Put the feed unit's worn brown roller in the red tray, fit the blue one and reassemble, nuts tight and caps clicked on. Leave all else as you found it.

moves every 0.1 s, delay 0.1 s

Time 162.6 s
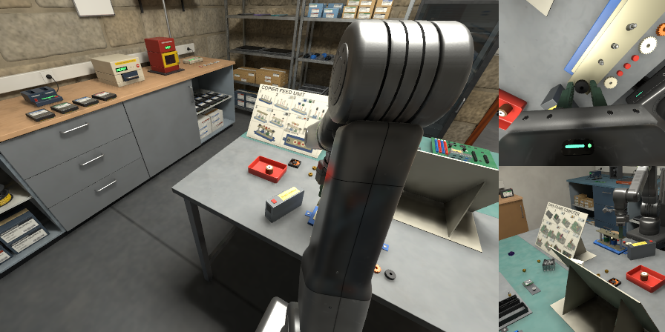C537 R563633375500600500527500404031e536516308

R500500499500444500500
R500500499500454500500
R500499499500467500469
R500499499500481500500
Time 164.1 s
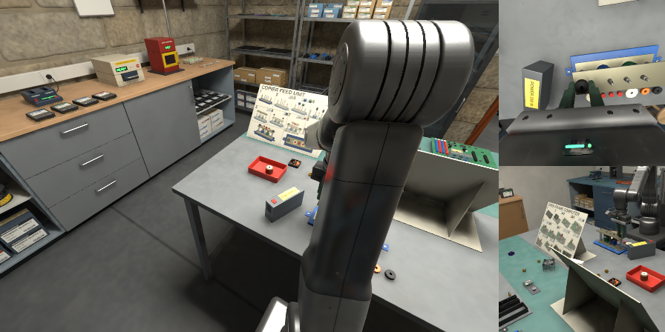C537 R563632375500600500578500437024e536516308

R500500499500557500500
R500500499500559500500
R500500499500559500500
R500500499500558500500
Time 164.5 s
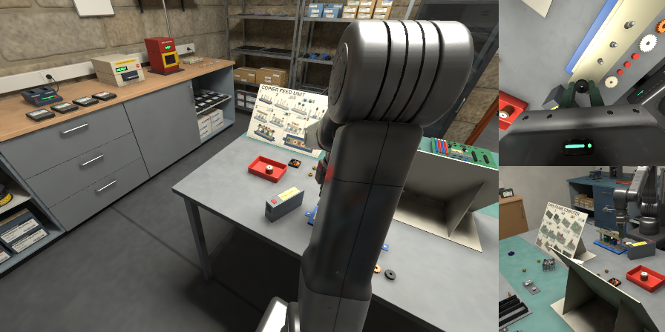C537 R563632375500600500502500400024e536516308

R500500499500558500500
R500500499500559500500
R500500499500559500500
R500500498500559500500
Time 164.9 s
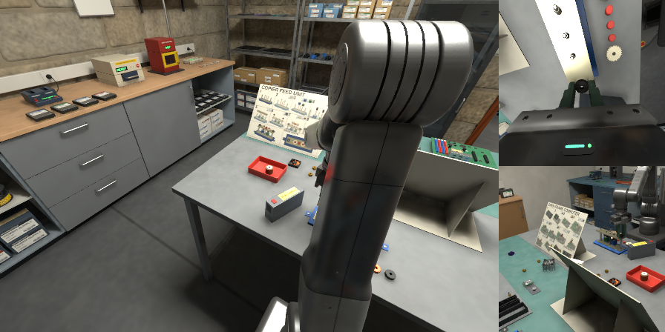C537 R563632375500600500424500435024e536516308

R500500498500559500500
R500500498500558500500
R500500498500558500500
R500500498500559500500
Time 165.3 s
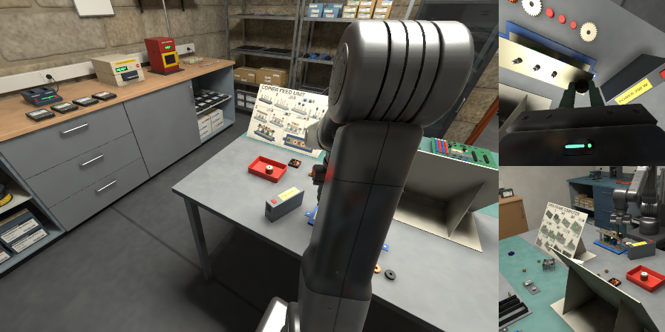C537 R563633375500600500402500518024e536516308

R500500498500559500500
R500500498500559500500
R500500498500558500500
R500500498500558500500
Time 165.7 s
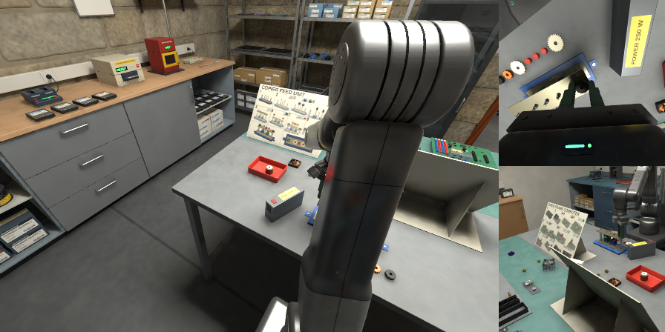C537 R563633375500600500453500588024e536516308

R500500499500559500500
R500500499500559500500
R500500499500558500500
R500500499500558500500
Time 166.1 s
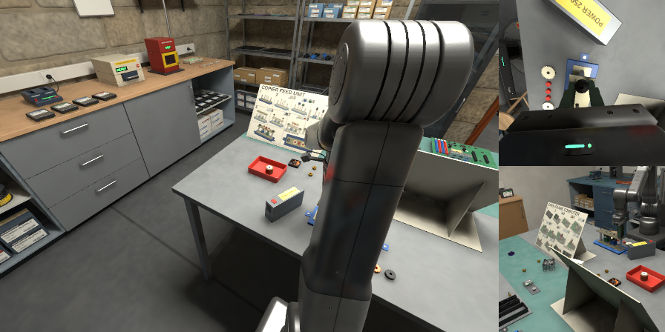C537 R563633375500600500539500592024e536516308

R500500499500559500500
R500500499500557500500
R500500499500546500500
R500500499500533500510
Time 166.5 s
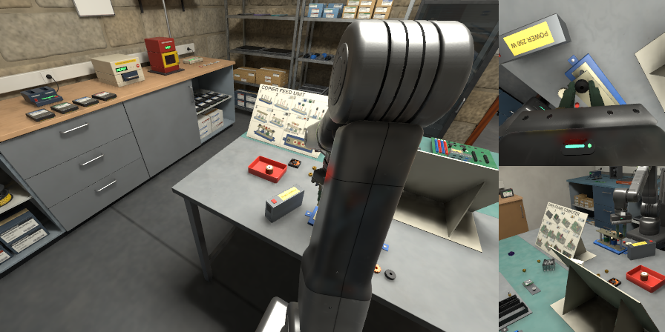C537 R563633375500600500595500531024e536516308

R500500499500518500506
R500500499500506500500
hold
hold
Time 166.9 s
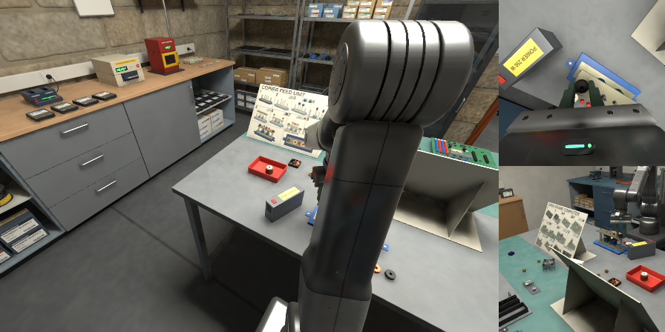C537 R563633375500600500600500509030e536516308

hold
R500499499500498500500
R500499499500488500500
R500499500500475500500
R500500500500459500500
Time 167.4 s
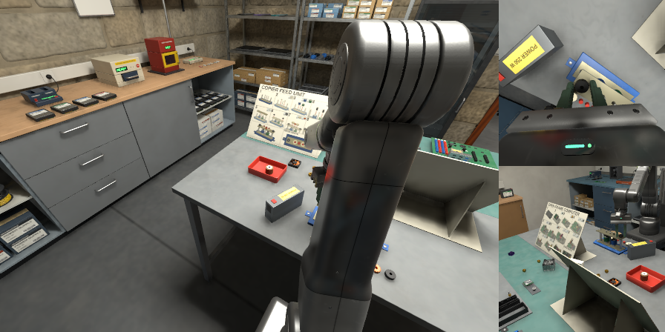C537 R563633375500600500599500516030e536516308

R500500499500447500500
R500500499500443500500
R500499499500442500500
R500499499500442500500
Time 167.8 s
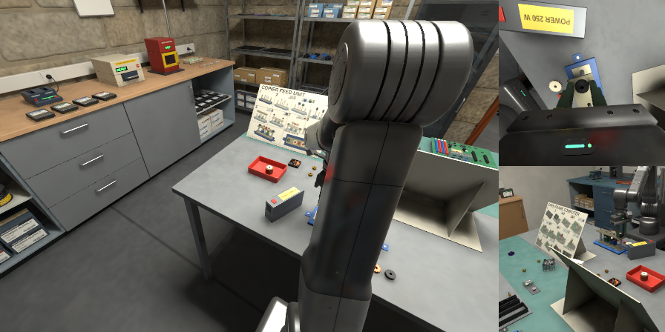C537 R563633375500600500563500578030e536516308

R500499499500442500500
R500500499500442500500
R500500499500442500500
R500500499500442500500
